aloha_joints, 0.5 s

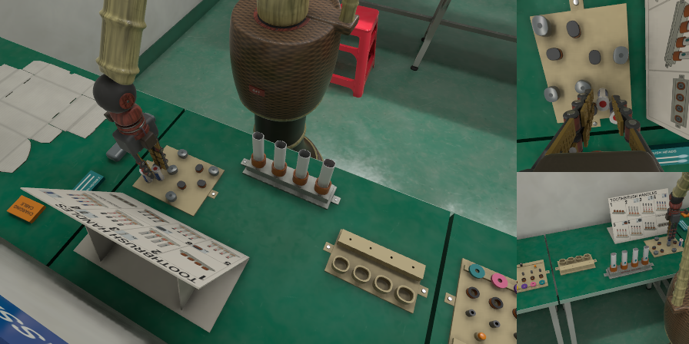R joints 8 30 38 79 0 33 -97, 624 -86 66, 0 0 -100, 100 -2 0, 31. Torso joints 298. Base. Camera 895 424 787, -47 -29 -84, -50 86 -2
[0.144, 0.522, 0.657, 1.384, -0.006, 0.577, -1.688, 0.23, 0.298, 0.000, 0.000, 0.000]

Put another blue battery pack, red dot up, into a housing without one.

[0.144, 0.522, 0.657, 1.384, -0.008, 0.576, -1.686, 0.07, 0.298, 0.000, 0.000, 0.000]
